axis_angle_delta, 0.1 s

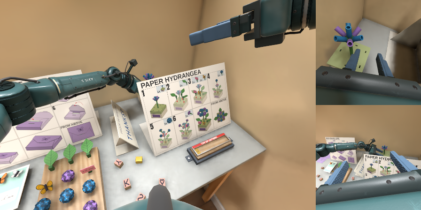R 426 -107 446, 62 69 -39, 75 -66 3, 110. L 692 49 137, 48 -67 -56, -81 -59 0, 44. Base. Head 1 40. Camera 114 1 508, 77 1 -64, 1 -100 0

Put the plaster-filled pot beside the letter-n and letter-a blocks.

right position: 0.0 0.0 0.0
left position: 0.0 0.1 0.0; rotation: 0.26 -0.59 0.77 0.2
base: 0.0 0.0 0.0
